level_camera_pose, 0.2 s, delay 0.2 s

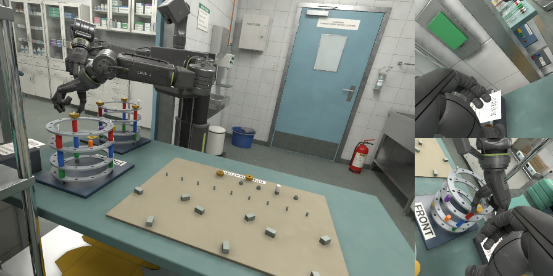R -439 139 862, 0 100 0, 19 0 -98, 30, tips 13 18 105, 20 61 105, 5 61 105, -8 34 55, -18 33 50. L -409 214 723, -14 99 0, 99 14 2, 34, tips 18 -19 103, 20 -65 106, 6 -66 105, -9 -34 55, -18 -33 50. Base. Camera 400, 4 33 94, 99 -13 0
R390535466500600500519500402030t500500500i500500500m500500500r500500500l500500500 L398553431486599500599514502034t500500500i500500500m500500500r500500500l500500500 B500500500

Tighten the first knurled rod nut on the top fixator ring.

R390535465500600500519500402030r500500499 L402555427500600500592500538041t495507502r500500499l500500499
